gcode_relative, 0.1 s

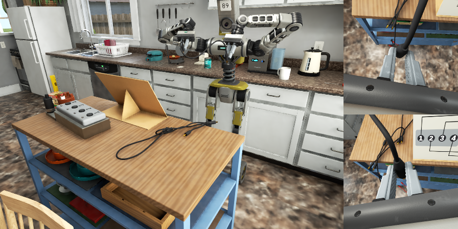R 485 -140 1278, 77 18 -62, 23 -97 0, 17. L 460 135 1244, 55 -14 -83, -25 -97 0, 17. Base. Camera 1718 543 1471, -77 -49 -41, -52 85 -3

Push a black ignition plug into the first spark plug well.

T1 G91 G1 X0.0 Y0.0 Z0.0 A0.0 B0.0 C0.0 S0.1
T2 G91 G1 X0.0 Y0.0 Z0.0 A0.0 B0.0 C0.0 S0.3
M100 (base) 0.0 0.0 -3.7
